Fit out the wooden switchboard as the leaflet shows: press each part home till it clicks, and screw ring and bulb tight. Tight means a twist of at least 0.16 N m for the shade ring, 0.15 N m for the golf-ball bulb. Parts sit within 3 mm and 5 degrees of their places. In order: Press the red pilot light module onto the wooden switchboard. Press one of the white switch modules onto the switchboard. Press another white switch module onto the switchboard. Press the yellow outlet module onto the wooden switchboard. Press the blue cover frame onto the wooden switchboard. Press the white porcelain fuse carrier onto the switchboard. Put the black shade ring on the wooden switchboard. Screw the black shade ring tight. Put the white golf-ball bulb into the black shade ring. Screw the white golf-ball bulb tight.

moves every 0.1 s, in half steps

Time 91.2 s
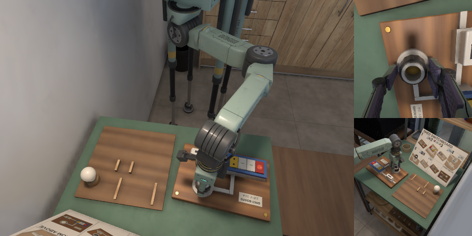C554 R515658304500600500526500597056e561609381

R500500500500388500500
R502500499500388500500
R500500500500388500500
R500500500500388500500
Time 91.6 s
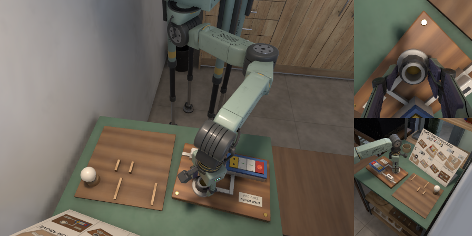C554 R515658304500600500445500584056e561608381

R500500500500390500500
R500500500500390500500
R500500500500388500500
R500500500500388500500
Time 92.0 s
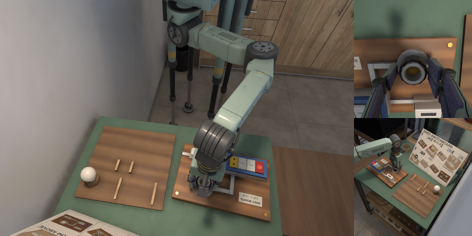C554 R515658304500600500401501516056e560606382

R500500500501388502500
R500500500501390502500
R500500500500388500500
R500498500500388500500
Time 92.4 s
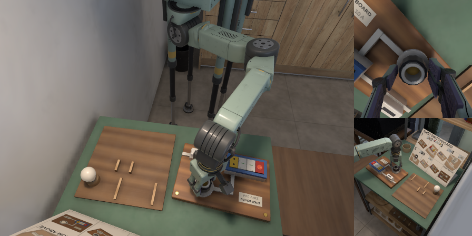C554 R515658304500600500421500438056e560603382

R500500500500388500500e497496499
R500500500502390499500
R500500500500388500500
R500500500500388500500
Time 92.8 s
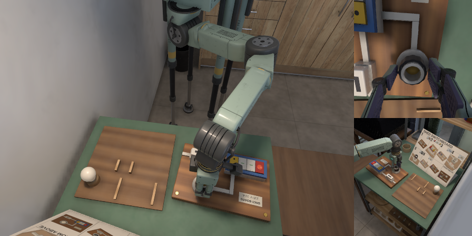C554 R515658304500600500492500400056e560601382

R500500500500388500500
R500500500500392500500
R500500500500398500500
R500500500501434502500
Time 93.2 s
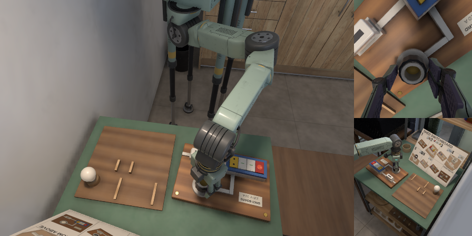C554 R515658304500600500563500423056e559598383

R500500500500478500500
R500500500500496500500
R500500500500500500488
R500500500
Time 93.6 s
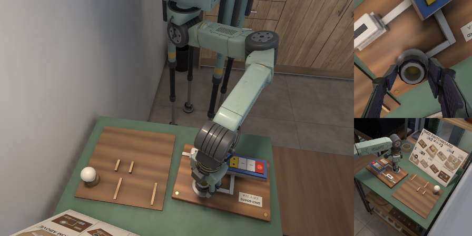C554 R515658304500600500567500426053e559598383

hold
hold
hold
hold
